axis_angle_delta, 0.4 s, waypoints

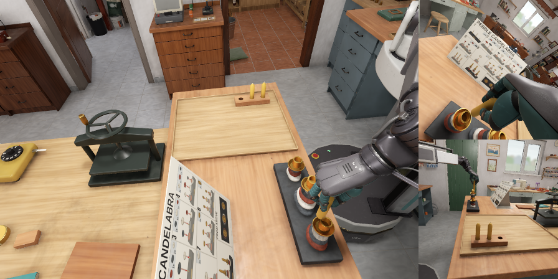R 461 625 1023, 0 1 -100, 98 19 0, 12, tips 15 34 122, 23 59 122, 5 62 123, -8 29 64, -17 31 56. Base. Camera 650 913 1532, 17 -67 -72, -98 -15 -9

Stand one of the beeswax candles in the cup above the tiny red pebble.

position: -1.1 0.5 -0.3; rotation: 0.40 0.92 0.00 5.9; gripper: 0.1; thumb: 0.2 2.0 -0.8; index: -0.1 -0.7 -0.2; middle: 0.0 -1.4 -0.6; ring: 0.0 0.0 -0.1; little: 0.0 0.0 0.1
base: 0.0 0.0 0.0
